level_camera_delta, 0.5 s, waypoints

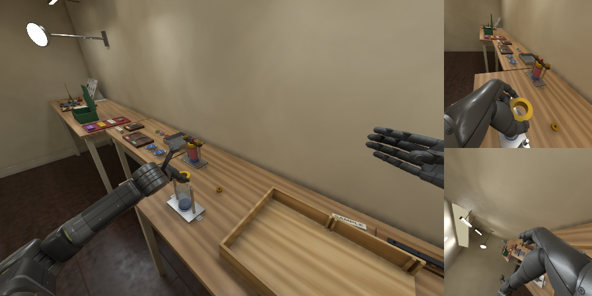R 308 140 270, -94 -15 32, 30 11 95, 96, tips 15 -12 123, 21 106 124, 4 106 125, -13 107 122, -28 104 102. L -158 424 535, 50 72 49, 70 0 -71, 34, tips 15 -13 124, 15 -79 125, 6 -45 63, -10 -43 56, -22 -42 51. Base. Head 27 29. Camera 596, 0 49 87, 100 0 0

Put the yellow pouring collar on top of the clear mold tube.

R501500500 L494523494500500500485t501482497i502517497m500500500r500500500l500500500 B500500500
